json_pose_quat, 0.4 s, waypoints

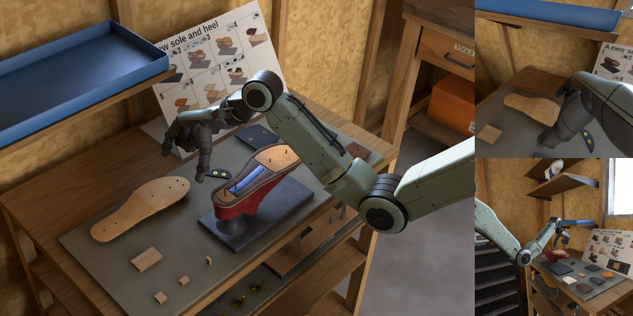R 758 150 948, 8 45 -89, 98 -18 0, 68, tips 19 -3 149, 20 115 150, 8 52 89, -13 49 80. Camera 98 874 1808, 43 -62 -66, -82 -58 1
{"arm": {"position": [0.758, 0.150, 0.948], "rotation": [0.152, -0.747, -0.622, -0.180], "gripper": 0.068, "thumb": [0.019, -0.003, 0.149], "index": [0.020, 0.115, 0.150], "middle": [0.008, 0.052, 0.089], "ring": [-0.013, 0.049, 0.080]}}

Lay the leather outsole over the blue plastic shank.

{"arm": {"position": [0.827, 0.213, 0.874], "rotation": [0.150, -0.735, -0.637, -0.178], "thumb": [0.020, -0.003, 0.149]}}
